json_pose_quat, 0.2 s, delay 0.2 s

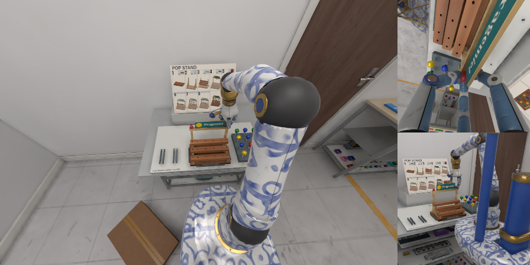R 501 -47 216, 2 -15 -99, 98 -17 4, 10, tips 0 -13 145, 12 7 145, -10 7 146. Base. Camera 17 146 737, 64 -4 -77, -7 -100 0
{"arm": {"position": [0.501, -0.047, 0.216], "rotation": [0.062, 0.764, 0.641, -0.040], "gripper": 0.010, "thumb": [0.000, -0.013, 0.145], "index": [0.012, 0.007, 0.145], "middle": [-0.010, 0.007, 0.146]}, "base": [0.000, 0.000, 0.000]}

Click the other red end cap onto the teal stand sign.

{"arm": {"position": [0.499, -0.047, 0.215], "rotation": [0.059, 0.764, 0.641, -0.043], "gripper": 0.000, "thumb": [0.000, -0.007, 0.142], "index": [0.004, 0.002, 0.141], "middle": [-0.002, 0.002, 0.142]}}
